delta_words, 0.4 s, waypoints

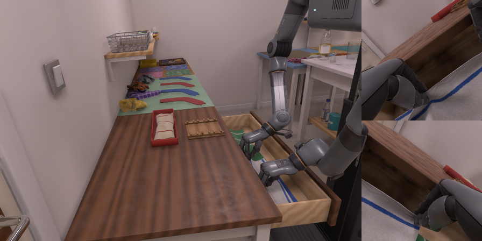R 247 589 877, -29 95 -10, -95 -29 -9, 0, tips 17 36 125, 24 50 125, 6 54 126, -13 48 121. L 262 596 700, -30 95 8, 95 30 2, 0, tips 16 -38 124, 24 -50 125, 6 -49 126, -13 -48 121. Base. Camera 1325, -3 41 91, 100 8 0

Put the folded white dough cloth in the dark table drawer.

R left 2 down 10 tipleft 1t503529488i499484493m500490495r500501500 L down 10 near 1 cw 1 tipleft 1t504473489i499515493m500509495r500500500 B500500500
